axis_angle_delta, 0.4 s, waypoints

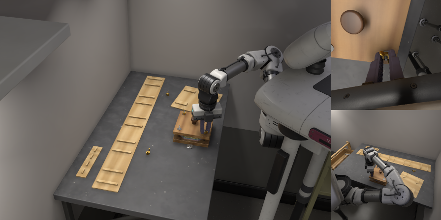R 484 112 74, 0 -1 -100, -55 -83 1, 13. Base. Camera -222 960 987, 60 -53 -60, -66 -75 1

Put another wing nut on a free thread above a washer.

position: 0.0 0.0 0.3; rotation: 0.23 -0.07 -0.97 0.3; gripper: 2.5
base: 0.0 0.0 0.0
